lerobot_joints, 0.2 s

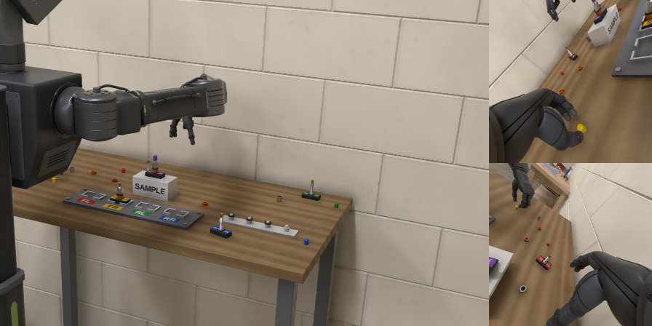R joints 92 29 -101 59 122 -54 -45, 653 -127 1012, 0 0 -100, 43 90 0, 81, tips 13 -11 103, 20 89 104, 5 89 105, -8 33 55, -18 33 50. L joints 81 68 -109 119 47 -36 42, 466 221 895, 0 0 -100, -87 50 0, 25, tips 13 -20 104, 20 -58 105, 5 -59 105, -8 -34 55, -18 -33 50. Torso joints 761. Base. Camera -1048 -973 1567, 89 33 -31, 37 -93 5
{"right_j1.pos": 92.0, "right_j2.pos": 29.2, "right_j3.pos": -100.7, "right_j4.pos": 58.7, "right_j5.pos": 122.2, "right_j6.pos": -53.8, "right_j7.pos": -45.4, "right_grip.pos": 100, "right_thumb_x.pos": 12.9, "right_thumb_y.pos": -10.7, "right_thumb_z.pos": 103.1, "right_index_x.pos": 20.1, "right_index_y.pos": 89.1, "right_index_z.pos": 104.0, "right_middle_x.pos": 5.0, "right_middle_y.pos": 89.1, "right_middle_z.pos": 105.0, "right_ring_x.pos": -8.3, "right_ring_y.pos": 33.4, "right_ring_z.pos": 55.0, "right_little_x.pos": -18.2, "right_little_y.pos": 33.1, "right_little_z.pos": 50.1, "left_j1.pos": 81.1, "left_j2.pos": 67.6, "left_j3.pos": -109.2, "left_j4.pos": 118.7, "left_j5.pos": 47.1, "left_j6.pos": -36.2, "left_j7.pos": 41.8, "left_grip.pos": 32, "left_thumb_x.pos": 12.7, "left_thumb_y.pos": -20.5, "left_thumb_z.pos": 104.1, "left_index_x.pos": 19.9, "left_index_y.pos": -58.4, "left_index_z.pos": 104.9, "left_middle_x.pos": 5.3, "left_middle_y.pos": -58.6, "left_middle_z.pos": 105.3, "left_ring_x.pos": -8.4, "left_ring_y.pos": -33.6, "left_ring_z.pos": 55.3, "left_little_x.pos": -18.2, "left_little_y.pos": -32.9, "left_little_z.pos": 50.2, "t1.pos": 761.0, "forward.pos": 0.0, "left.pos": 0.0, "turn_left.pos": 0.0}

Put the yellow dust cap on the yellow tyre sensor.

{"right_j1.pos": 92.0, "right_j2.pos": 29.2, "right_j3.pos": -100.7, "right_j4.pos": 58.7, "right_j5.pos": 122.2, "right_j6.pos": -53.8, "right_j7.pos": -45.3, "right_grip.pos": 100, "right_thumb_x.pos": 13.1, "right_thumb_y.pos": -10.1, "right_thumb_z.pos": 103.0, "right_index_x.pos": 20.0, "right_index_y.pos": 88.7, "right_index_z.pos": 104.8, "right_middle_x.pos": 5.0, "right_middle_y.pos": 89.3, "right_middle_z.pos": 104.9, "right_ring_x.pos": -8.3, "right_ring_y.pos": 33.4, "right_ring_z.pos": 54.7, "right_little_x.pos": -18.0, "right_little_y.pos": 33.1, "right_little_z.pos": 49.6, "left_j1.pos": 78.3, "left_j2.pos": 66.6, "left_j3.pos": -109.1, "left_j4.pos": 117.1, "left_j5.pos": 43.6, "left_j6.pos": -34.5, "left_j7.pos": 43.8, "left_grip.pos": 32, "left_thumb_x.pos": 12.8, "left_thumb_y.pos": -20.2, "left_thumb_z.pos": 104.1, "left_index_x.pos": 19.9, "left_index_y.pos": -58.4, "left_index_z.pos": 104.9, "left_middle_x.pos": 5.2, "left_middle_y.pos": -58.4, "left_middle_z.pos": 104.8, "left_ring_x.pos": -8.4, "left_ring_y.pos": -33.6, "left_ring_z.pos": 55.7, "left_little_x.pos": -18.0, "left_little_y.pos": -32.9, "left_little_z.pos": 50.3, "t1.pos": 761.0, "forward.pos": 0.1, "left.pos": -0.1, "turn_left.pos": 0.0}
